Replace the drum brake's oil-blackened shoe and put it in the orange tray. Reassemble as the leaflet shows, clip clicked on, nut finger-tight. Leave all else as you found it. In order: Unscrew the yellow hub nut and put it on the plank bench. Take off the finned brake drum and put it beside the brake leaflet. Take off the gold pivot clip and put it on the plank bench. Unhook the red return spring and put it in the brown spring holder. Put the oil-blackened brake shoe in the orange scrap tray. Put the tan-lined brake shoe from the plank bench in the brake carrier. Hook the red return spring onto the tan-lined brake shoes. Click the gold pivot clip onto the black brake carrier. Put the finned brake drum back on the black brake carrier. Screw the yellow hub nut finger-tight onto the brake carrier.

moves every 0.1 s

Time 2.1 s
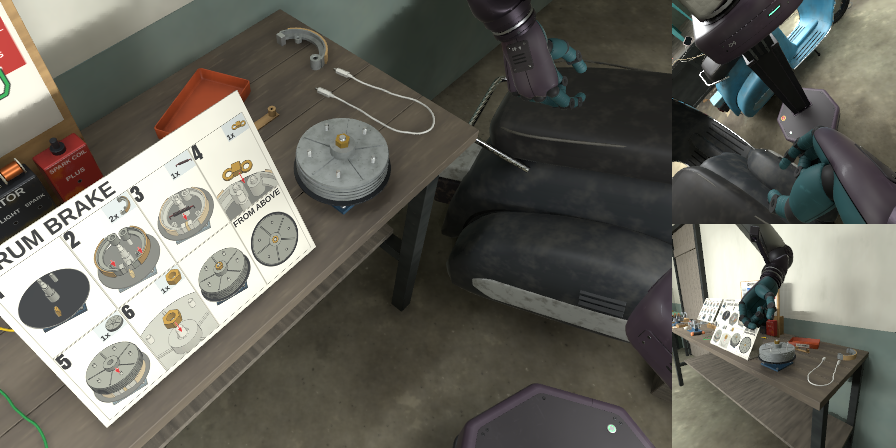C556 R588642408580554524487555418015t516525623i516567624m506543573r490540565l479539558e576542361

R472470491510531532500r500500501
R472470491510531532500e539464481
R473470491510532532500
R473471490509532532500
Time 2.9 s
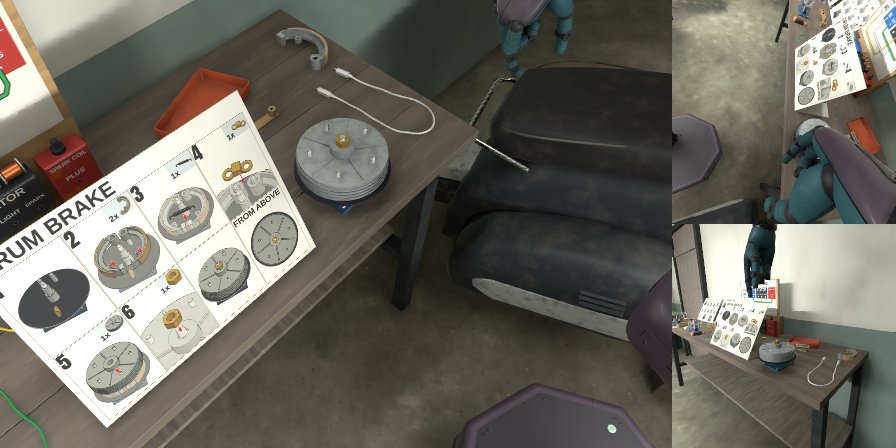C556 R567624402531595499409529469030t515515624i515578626m506543574r490540566l479539559e603520345

R481478491505526526500
R485483492504521521500
R488487494502516516500
R493492496501510511500
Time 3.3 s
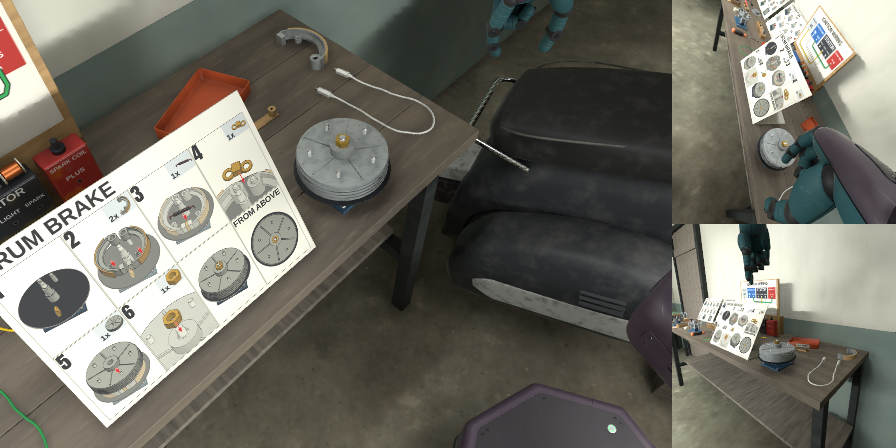C556 R559618399505600499400505496030t515515624i515578626m506543574r490540566l479539559e611516337

hold
hold
R501499499500501501500
R501499499
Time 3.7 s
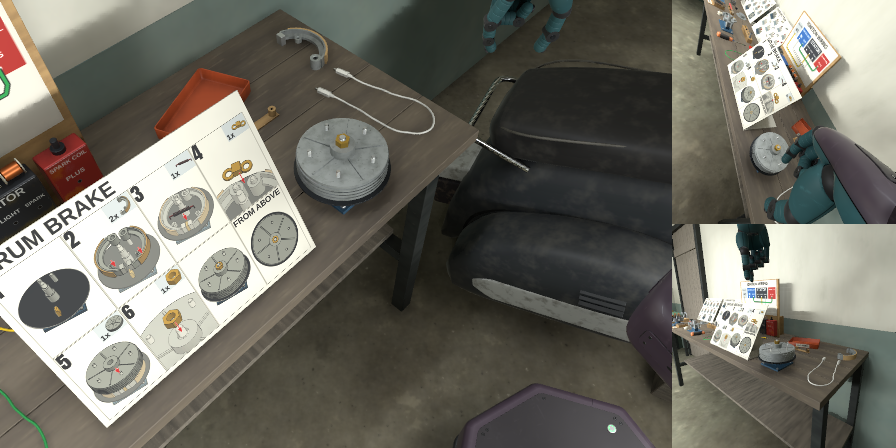C556 R558617399500600500400500500030t515515624i515578626m506543574r490540566l479539559e612516336

hold
B501501500
B506506500
B514514500
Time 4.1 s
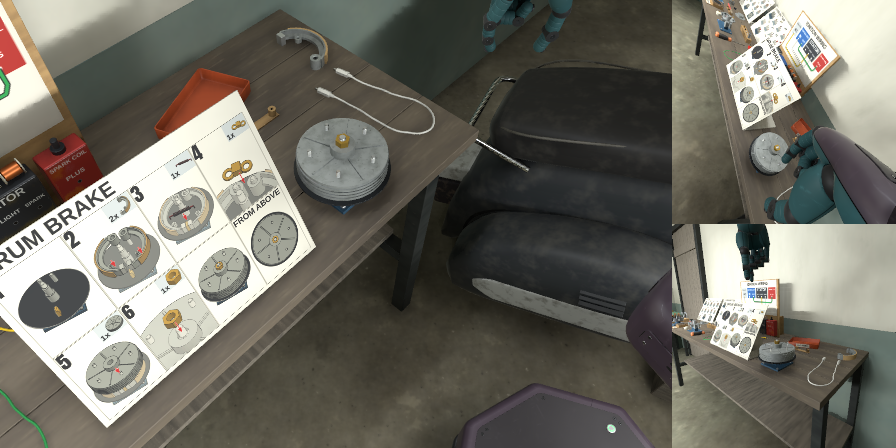C556 R558617399499600500400499501030t515515624i515578626m506543574r490540566l479539559e611516336

B525524500
B534533499
B541540499
B545544499
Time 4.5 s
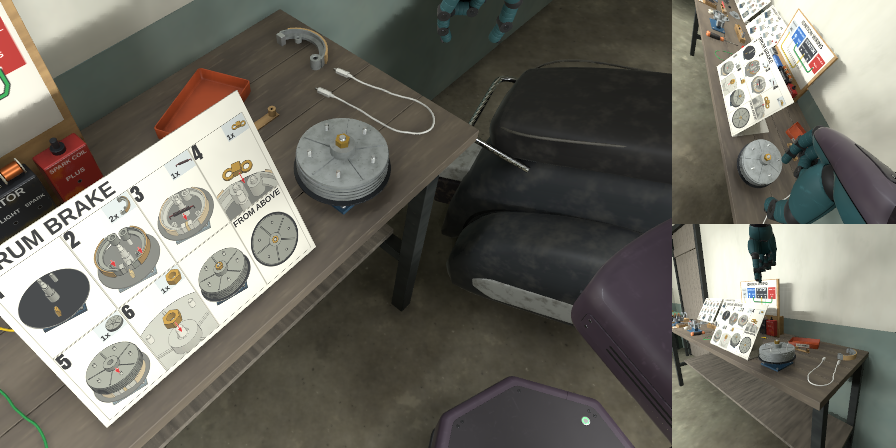C556 R541617405499600500400499501030t515515624i515578626m506543574r490540566l479539559e595516341

B547546500
B546546500
B543543499
B538537499
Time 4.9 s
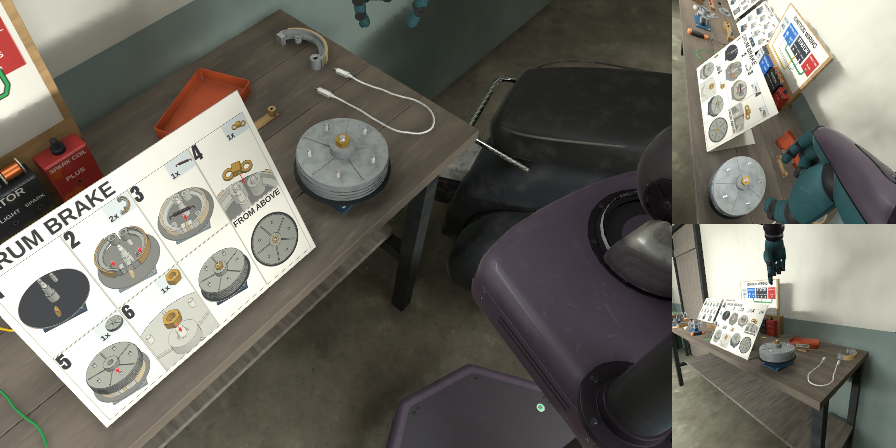C556 R515617413500600500400500501030t515515624i515578626m506543574r490540566l479539559e570516349

B531530499
B522521500
B511511500
hold
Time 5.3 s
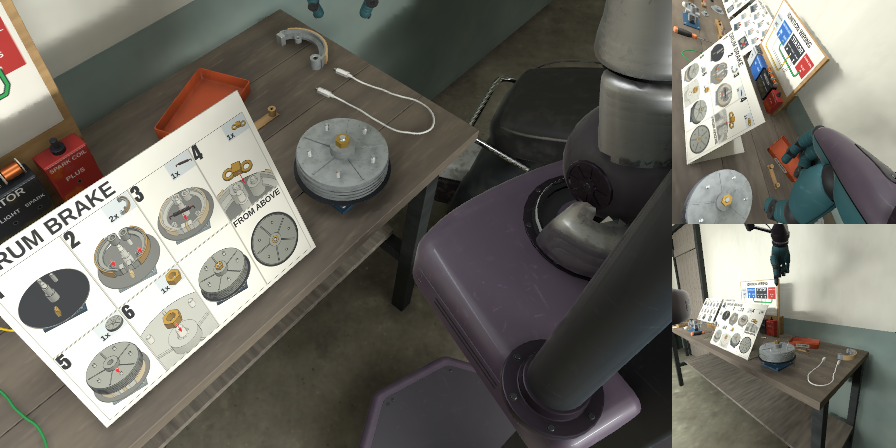C556 R502617417500600500400500501030t515515624i515578626m506543574r490540566l479539559e557515353

hold
hold
hold
hold
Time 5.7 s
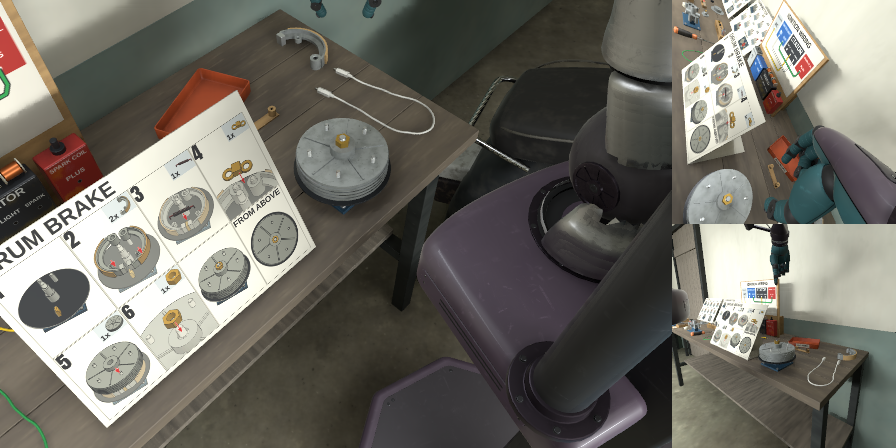C556 R503617417500600500400500501030t515515624i515578626m506543574r490540566l479539559e557516353

hold
hold
hold
R501501499
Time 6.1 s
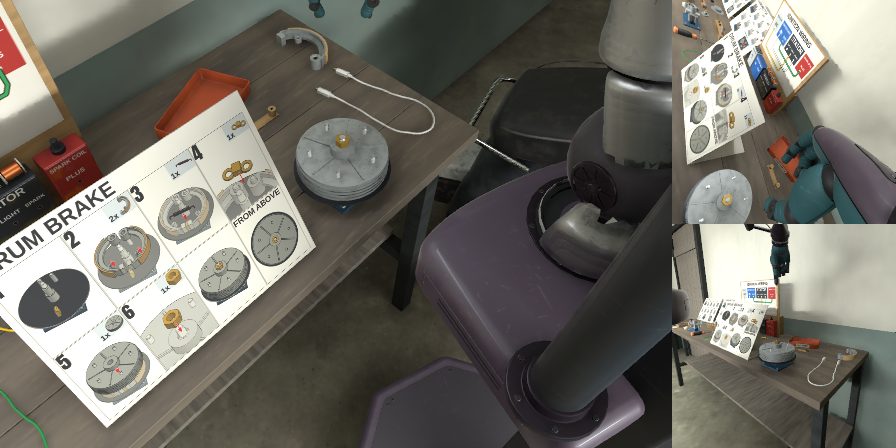C556 R503617417500600500400500501030t515515624i515578626m506543574r490540566l479539559e557516353

R501505500e500506500
R501511499e500512500
R502518499e500519499
R502523499e500524500
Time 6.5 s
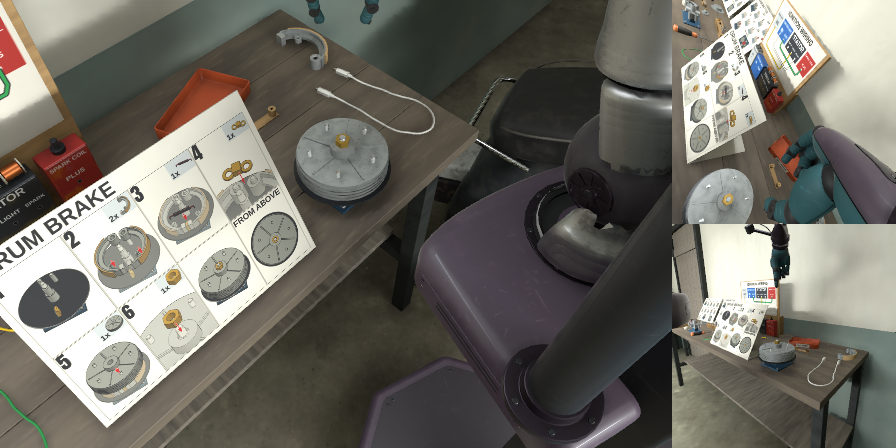C556 R503621417500600500400500501030t515515624i515578626m506543574r490540566l479539559e557519354

R501529499e499527502
R501532499e499528503
R501531499e499528502
R502528500e500528501
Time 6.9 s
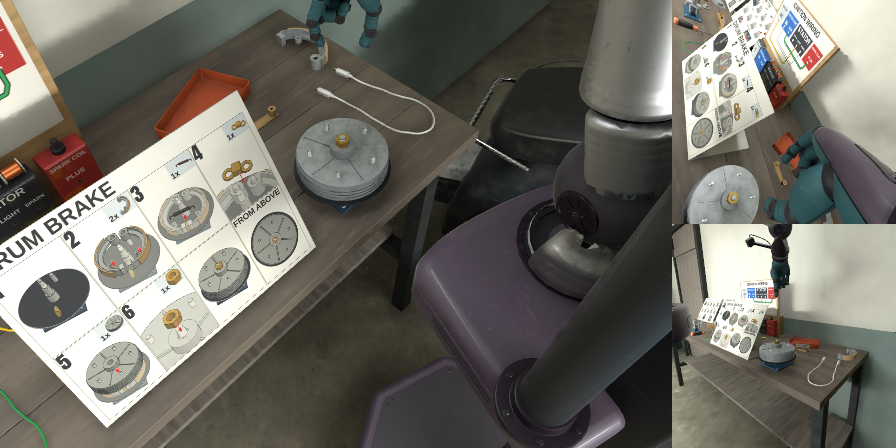C556 R503631417500600500400500501030t515515624i515578626m506543574r490540566l479539559e557528354

R502528500e500528501
R501526500e500527500
R501527499e500527500
R501525499e500527499
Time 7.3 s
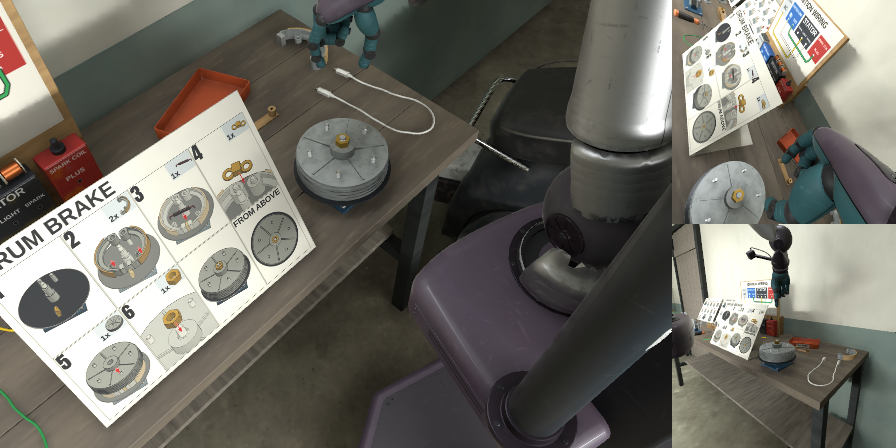C556 R503640417500600500400500501030t515515624i515578626m506543574r490540566l479539559e557537355

R502526499e500527499
R501526499e500527500
R501525499e500527500
R501526499e500527500
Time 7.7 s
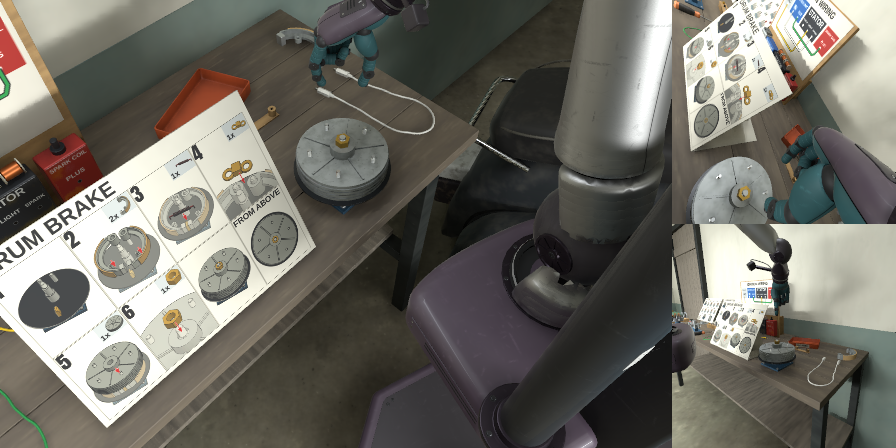C556 R503649417500600500400500501030t515515624i515578626m506543574r490540566l479539559e557546354

R501527500e500527500
R501526499e500527500
R501526499e500527500
R502525499e500527499
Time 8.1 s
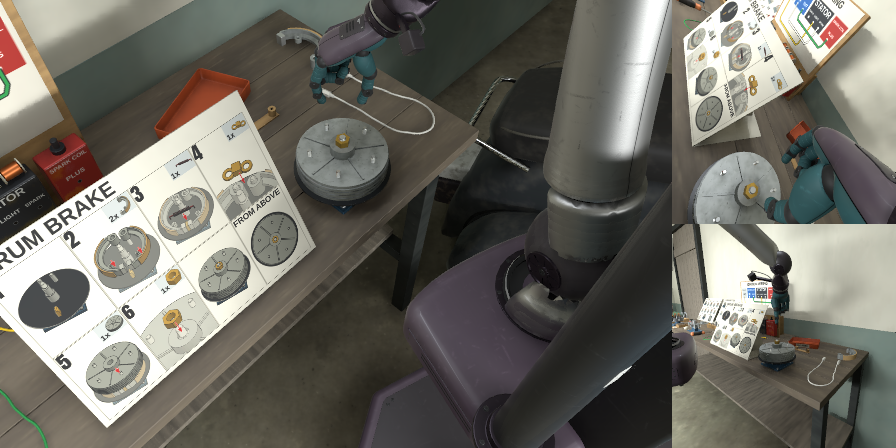C556 R503658417500600500400500501030t515515624i515578626m506543574r490540566l479539559e557555354

R502526499e500527500
R501525499e500527500
R501522499e501526498
R501516500e502522497
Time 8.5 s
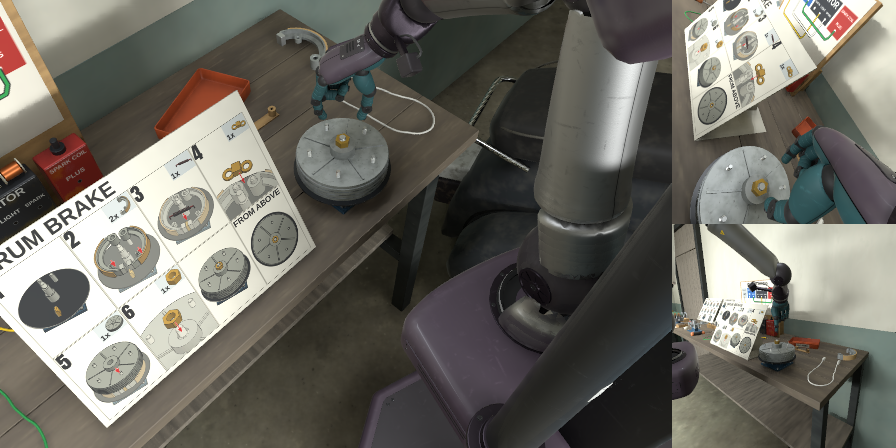C556 R503666417500600500400500501030t515515624i515578626m506543574r490540566l479539559e557563354

R501509500e502515497
hold
hold
hold
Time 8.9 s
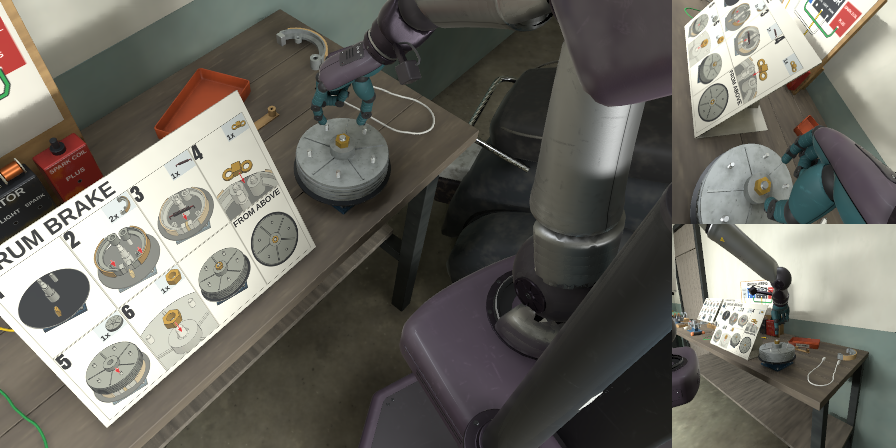C556 R503669417500600500400500501030t515515624i515578626m506543574r490540566l479539559e557567353

R501507500t500504500i500497500
R500514500t500506500i500495500
R500524500i500494500
R500528500t500505499i501495499
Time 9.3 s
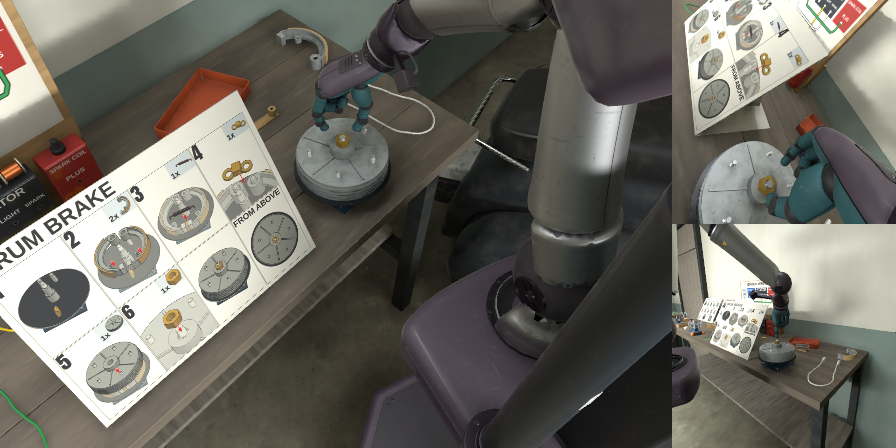C556 R503674417500600500400500501022t516521624i515573626m506543574r490540566l479539559e556568356

R501526500t501517496i502482496m500500498r500501498l500500498
R503520500t500505499i501494499m500500499r500500499l501500500
R508511499501501500500t500513497i501486497m500500497r500500498l500500498
R513506497501502500500t499491502i499509502m500500501r500500501l500500501
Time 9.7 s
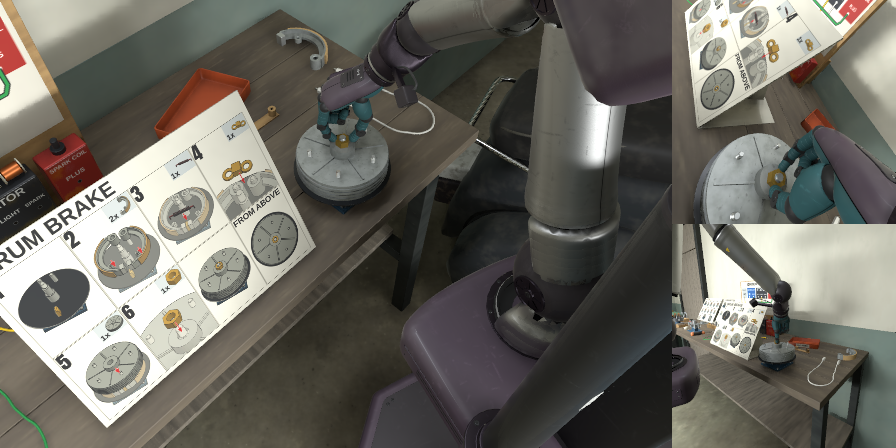C556 R504680418500600500400500502008t516530622i516564624m507543572r490540564l479539558e554569360

R514503491500503500500t499491502i499509502
R514501486500504500500t499489502i499508501
R516500485500504500500t499497501i499504501
R518501488500504500500t500501500
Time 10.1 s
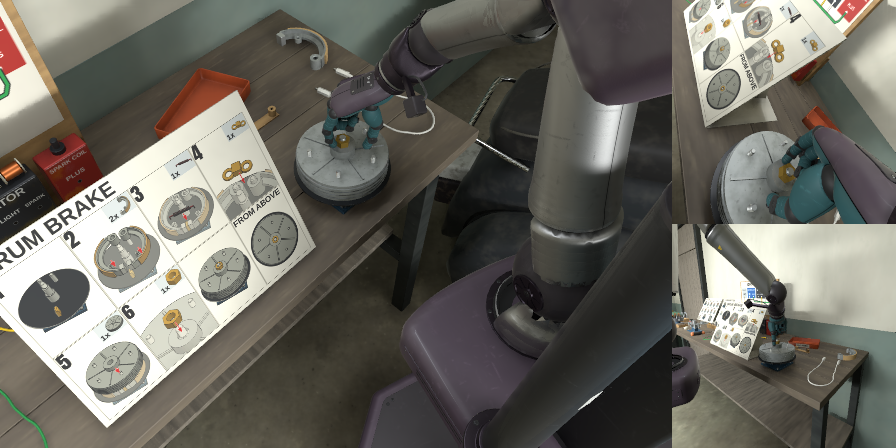C556 R508680414499600500400499506025t515521625i514578626m507543574r490540566l478539559e557568356

R519501498500504499500i501495500
R516501507500504499500i501493499
R510501515500504499500i501489499
R506501520500504499500i500484498
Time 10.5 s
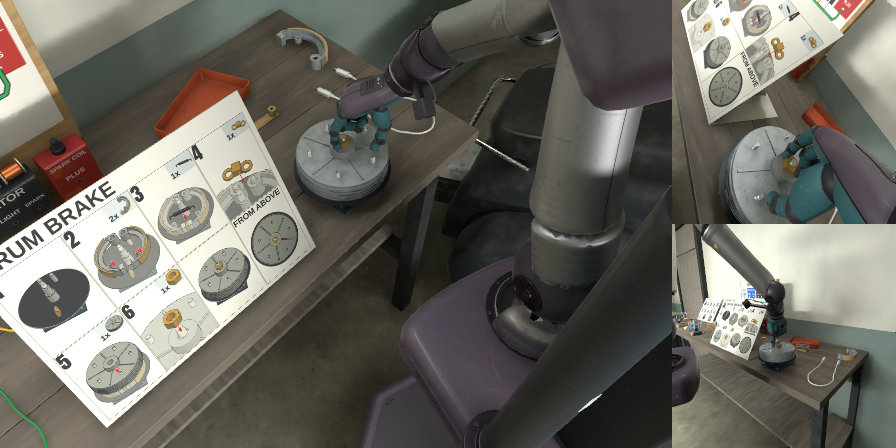C556 R510680414499600499400499509026t515522624i518584626m507543574r490540566l478539559e558568355

R500501524500505499500i499481498
R495501525501506499500i498479497
R490500522502508499500i496478497
R488500514502508499500i495476496
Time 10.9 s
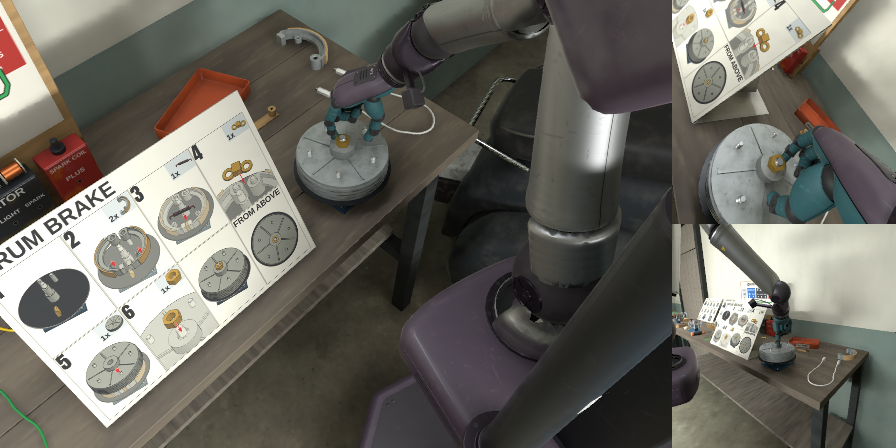C556 R508680421499600500401500513021t515522624i516573625m507543574r490540566l478539559e556569359

R491501496500506499500i499478496
R495500483500505500500i499492498
R500499477501504500500i499505501
R503499473500504500500i499507502
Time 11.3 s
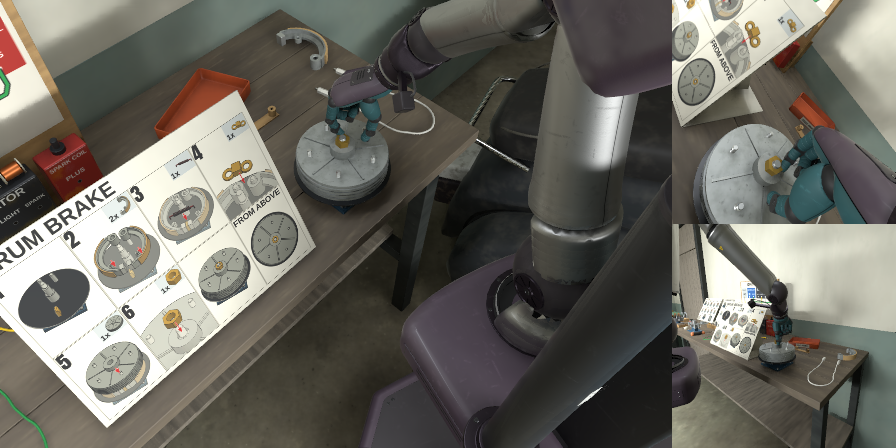C556 R507680419500600501402500520019t515522624i514570625m507543574r490540566l478539559e557568356

R507500471499502500500i499504501
R515500480500503500500i501495500
R518501491499503500500i502491499
R517501505i502490499
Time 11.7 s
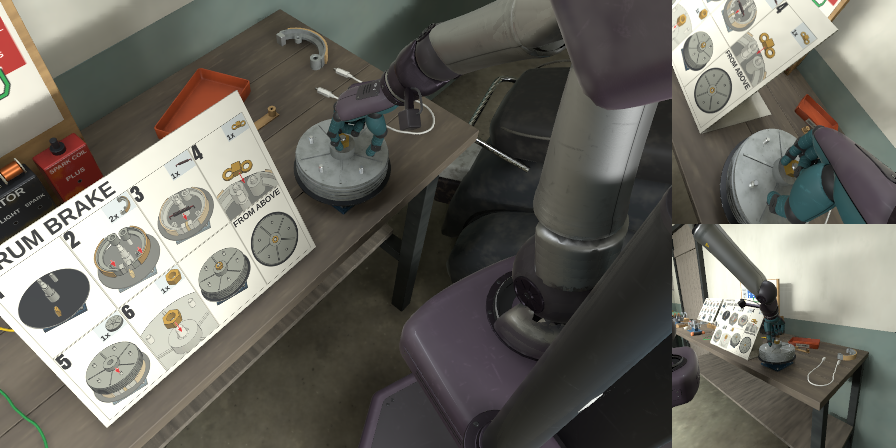C556 R510680412499600500403499523021t515522624i515574626m507543574r490540566l478539559e560566351

R512501515499504500500
R507501521500504499500i500493499
R502501525501505499500
R494500524501505500500i498503500
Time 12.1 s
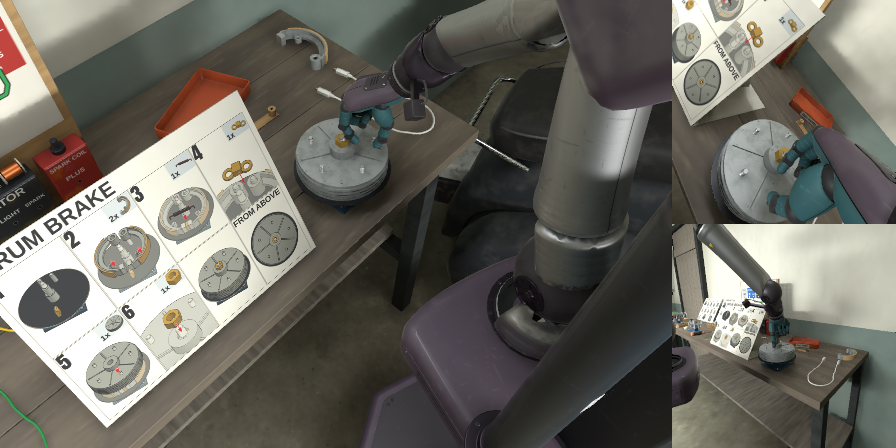C556 R512680417500600500404500527014t515522624i517559623m507543574r490540566l478539559e559567353

R485501515500505500500i497509501
R480500505500504500500i497511502
R484500493500504500500i497512502
R491499484500504500500i498510502
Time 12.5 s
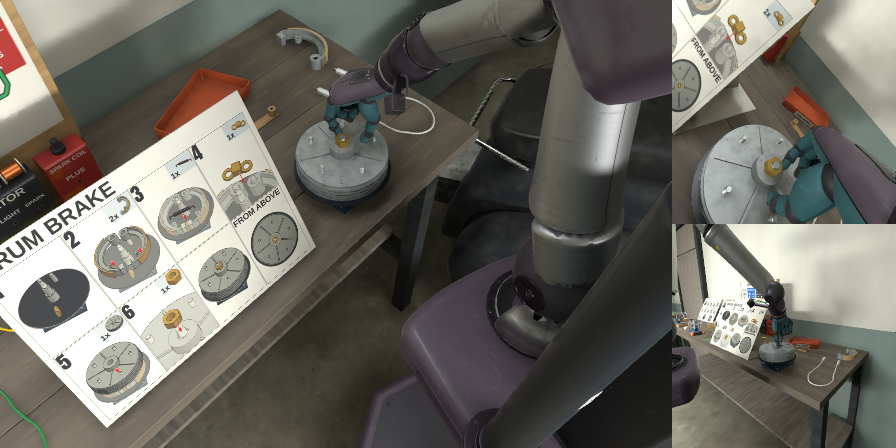C556 R506680419500600500405500532019t515523624i514569625m507543574r490540566l478539559e557568355

R497500478500504500500i498508501
R500500476500504500500i499505500
R507501479500504500500
R514501484500504500500i500499500
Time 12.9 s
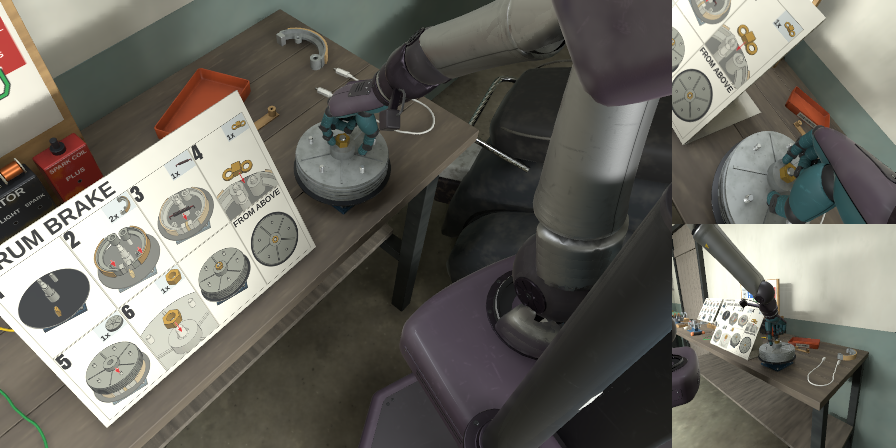C556 R506680412500600500407500536024t515522624i513579625m507543574r490540566l478539559e559566350

R517500493500504500500i501496500
R517500503500504499500i501494500
R514500512500504499500i501491500
R511500520500504499500i500489499
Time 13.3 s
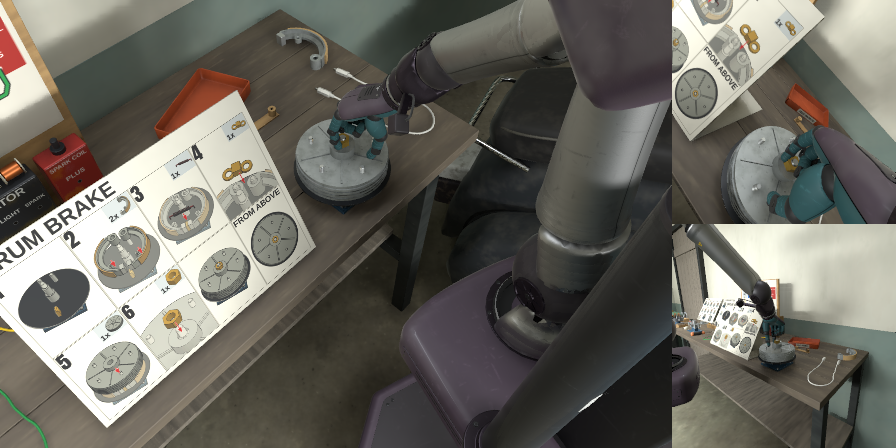C556 R510680411499600499408500539025t515522624i517581626m506543574r490540566l478539559e561566347

R506501525501505499500i499487499
R501501528501506499500i497485498
R495501527502507499500i495486498
R490501524502508499500i493487497
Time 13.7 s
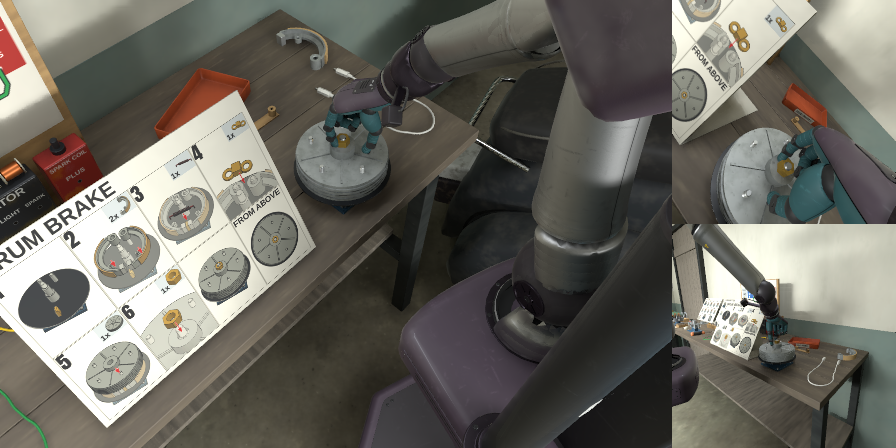C556 R507680416499600500409500541024t515522624i519578627m506543574r490540566l478539559e559566351

R488500516i493486497
R483499496500504500500i498487497
R485498491
Ri498499500
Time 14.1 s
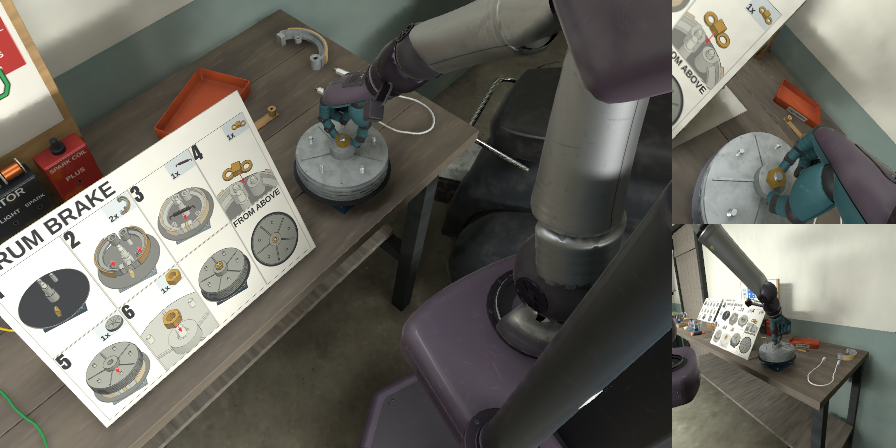C556 R503680418500600500411500546016t515522624i515563624m507543574r490540566l478539559e558567352

Ri498501500
Ri498504501
Ri499506501
Ri500506501
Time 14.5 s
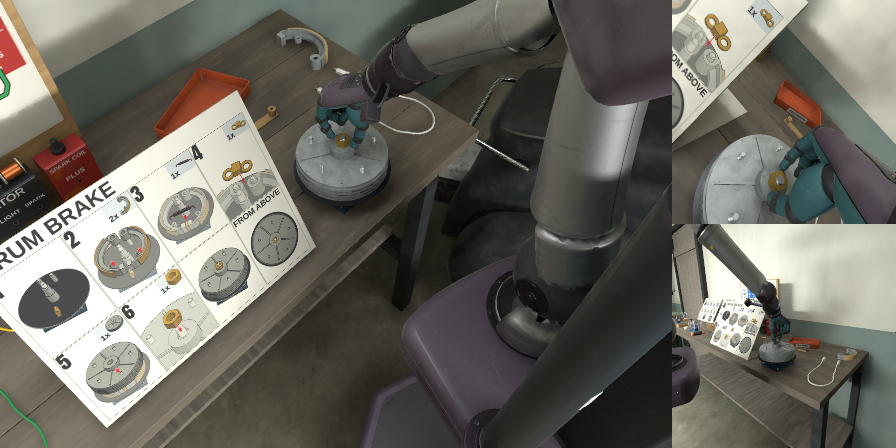C556 R503680418500600500411500546018t515523624i515568625m507543574r490540566l478539559e557567352

hold
Ri500503500
R502499499
Ri500501500
hold
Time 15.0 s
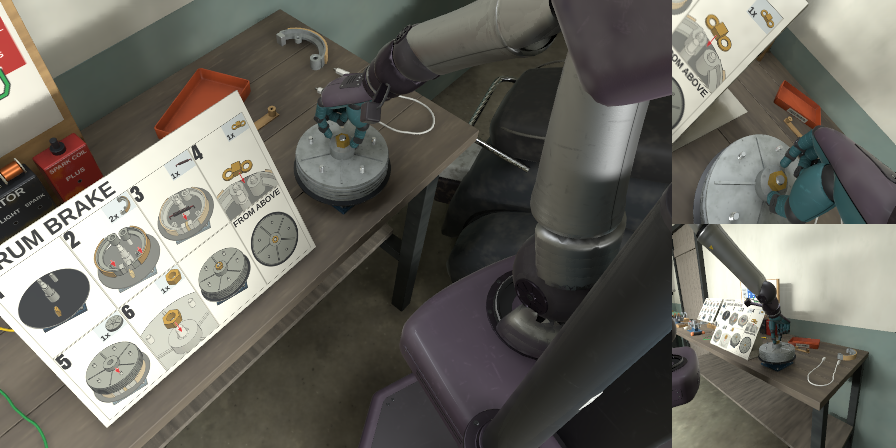C556 R503680418500600500411500546020t515522624i515571625m507543574r490540566l478539559e557567351

hold
hold
R508499497
R513500493
R513500488
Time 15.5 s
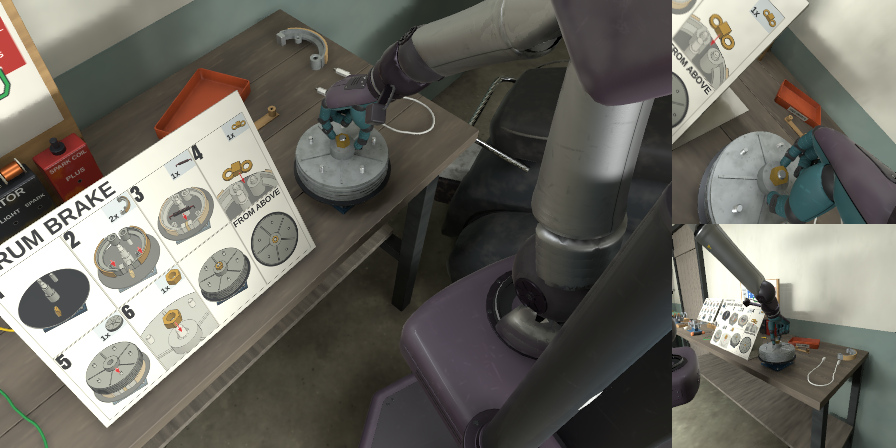C556 R505680416500600500411500546020t515522624i515572625m507543574r490540566l478539559e558566350

R508500483
R509500482i500497500
R513500483i501493500
R517500491i501491499
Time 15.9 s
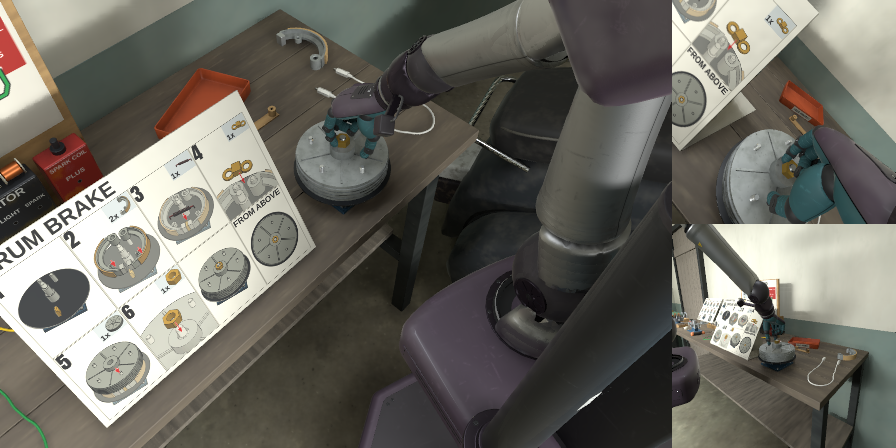C556 R507680411500600500411499546023t515522624i515578626m507543574r490540566l478539559e561565346

R518500501i501489499
R516500513i500490499
R512499521
R504499524i498500500
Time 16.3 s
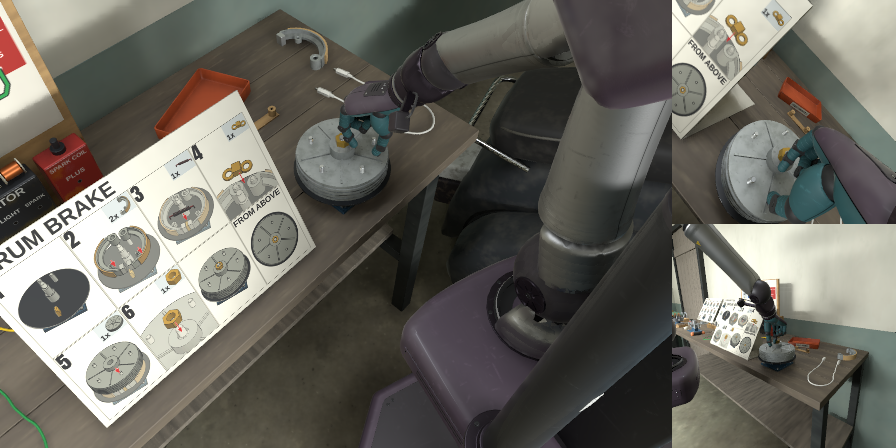C556 R512680414500600500411500546016t515522624i516563624m507543574r490540566l478539559e562565347

R496500523i498505500e486503515
R487500516i498507501
R483500508i499506501
R485500496i500505501
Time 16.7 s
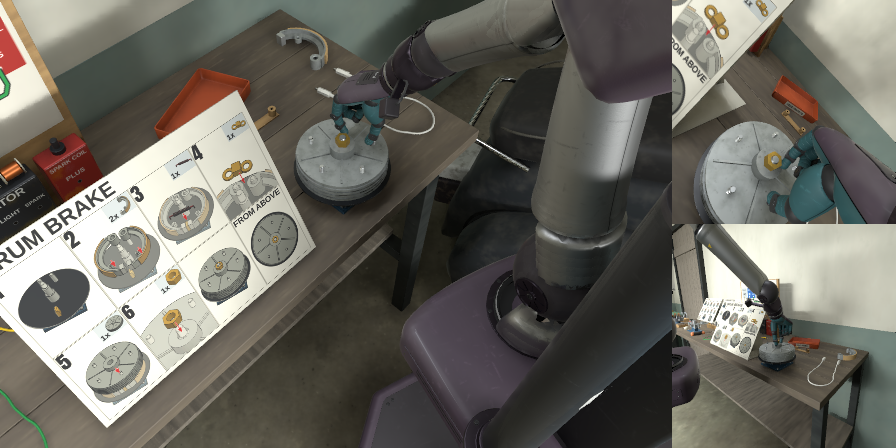C556 R508680419500600500411500546019t515523624i514570625m507543574r490540566l478539559e558566351

R490499487
R495499480
R499499478
R506500479i501496499
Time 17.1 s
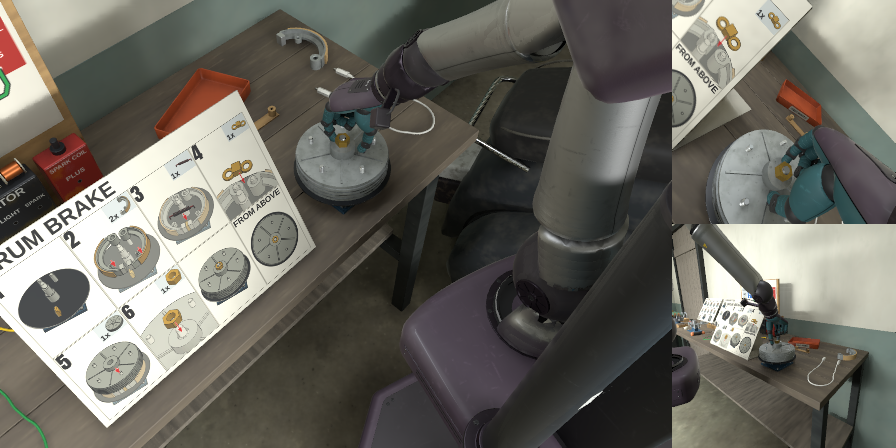C556 R506680414500600500411500546023t515523624i514577626m507543574r490540566l478539559e559566348

R513500483i501493499
R518500492i501491499
R519500502i501490499
R516500513i500492499
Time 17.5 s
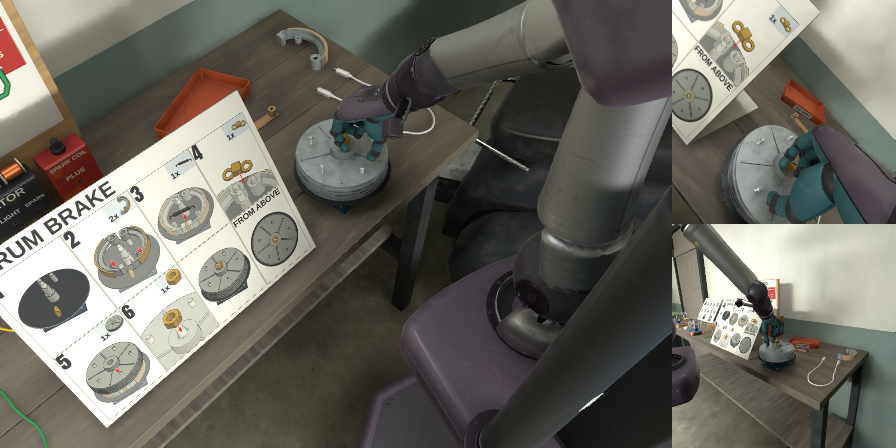C556 R510680411500600500411500545018t515522624i517568625m507543574r490540566l478539559e561565345

R511499520i499496499
R504499524
R497500523i498505501
R488500518i498508502
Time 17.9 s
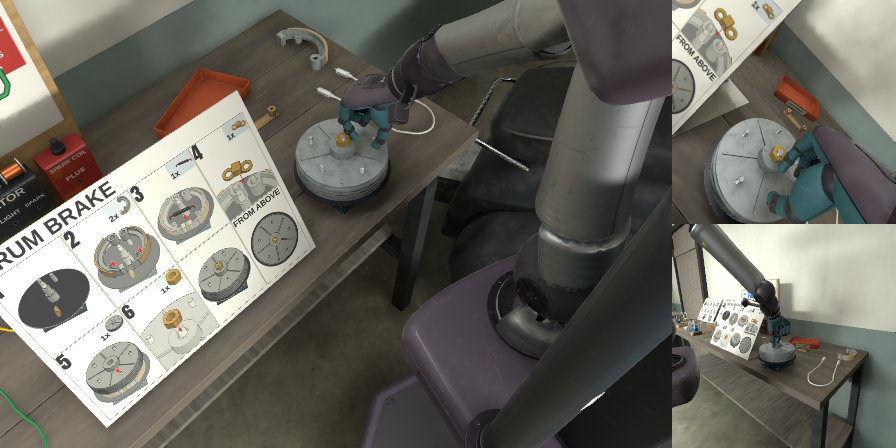C556 R512680418500600500411500546015t515522624i516563624m507543574r490540566l478539559e560566349

R483501509i498510502
R484500497i499509501
R490499487i500503500
R496499480
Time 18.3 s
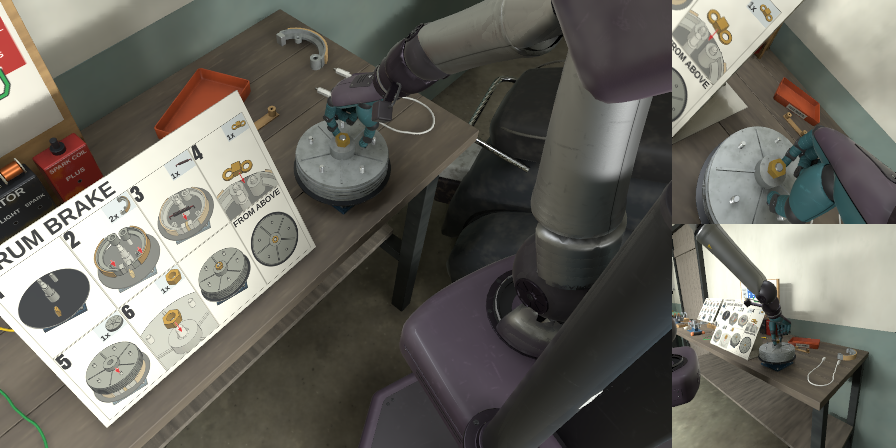C556 R507680417500600500411500546021t515523624i514574625m507543574r490540566l478539559e558566351

R499499479
R506499480i501496500
R512499483i502493500
R518500491i501491499
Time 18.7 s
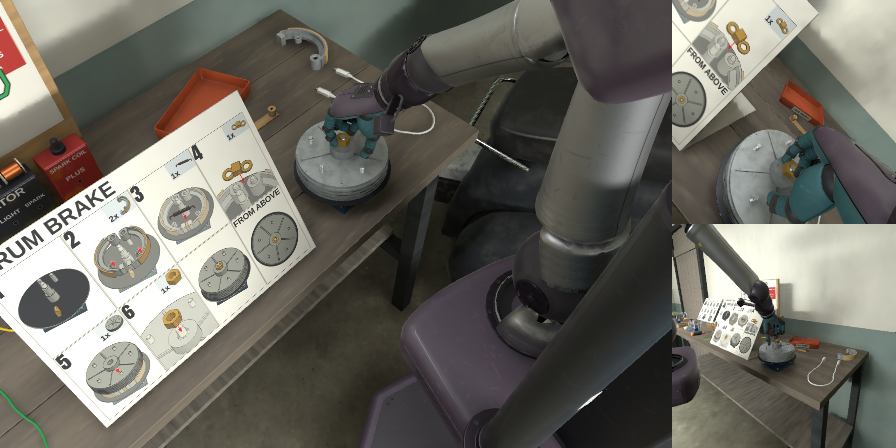C556 R507679411500600500411500546023t515522624i515577626m507543574r490540566l478539559e560565346

R519500502i501489499
R516500513i500491499
R511499521i499495499
R504499524
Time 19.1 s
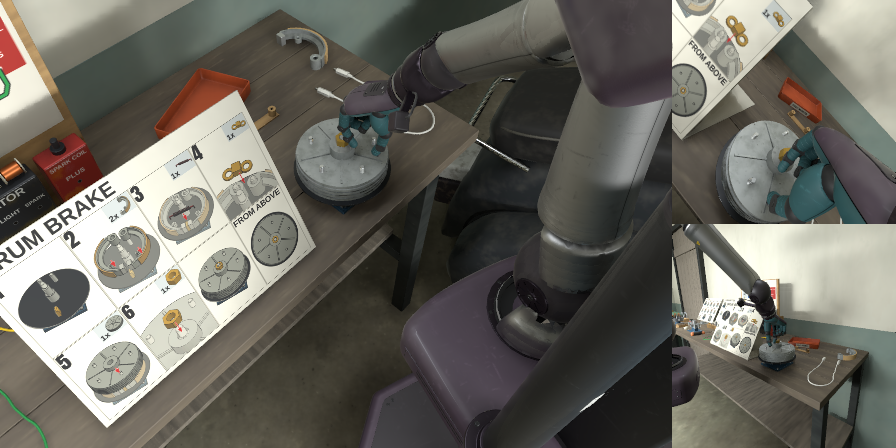C556 R512679414500600500411500545015t515522624i517562624m507543574r490540566l478539559e561565346

R497500523i498505501
R489500517i498509502
R483500509i498510502
R484500497i499509501
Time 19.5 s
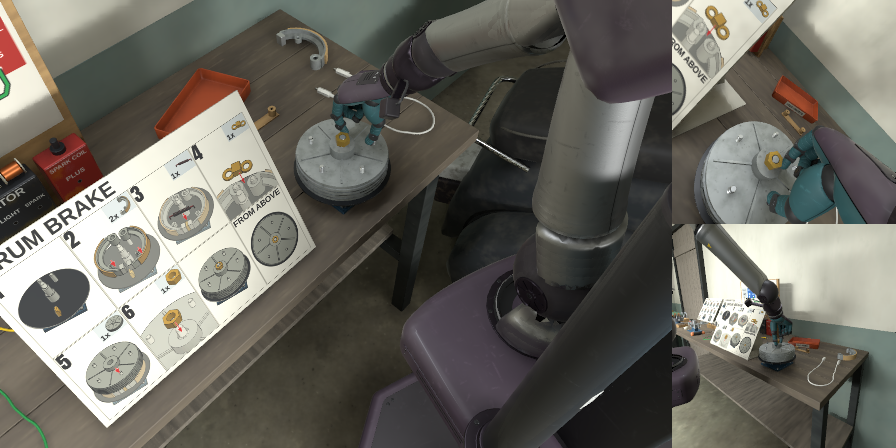C556 R508680419500600500411500546019t515523624i514570625m507543574r490540566l478539559e558566351

R490499487i500503500
R495499480
R499499479i501499500
R506499480i501496500
